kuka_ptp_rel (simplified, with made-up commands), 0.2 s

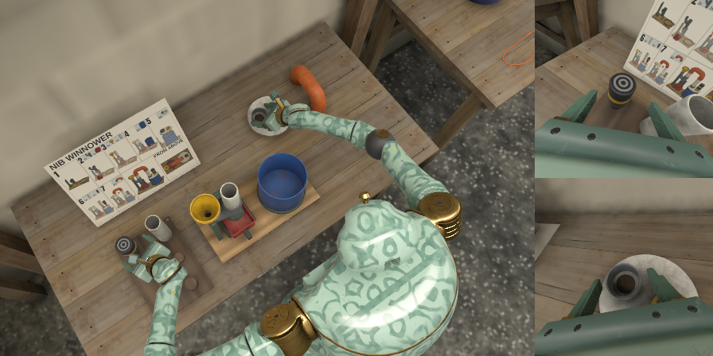R joints 72 19 -76 49 63 -33 -156, 752 -140 36, 68 29 -68, 38 -92 -1, 79. L joints 53 80 -66 114 33 -63 -76, 544 474 129, 74 31 -60, 39 -92 2, 90. Torso joints 256. Base. Camera 111 283 1495, 27 -19 -94, -57 -82 0

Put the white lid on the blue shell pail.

R: PTP_REL {A1 -0.11, A2 -1.73, A3 -0.15, A4 -3.65, A5 1.90, A6 1.79, A7 -3.44}
L: PTP_REL {A1 0.00, A2 0.02, A3 0.00, A4 0.05, A5 0.00, A6 -0.04, A7 0.03}
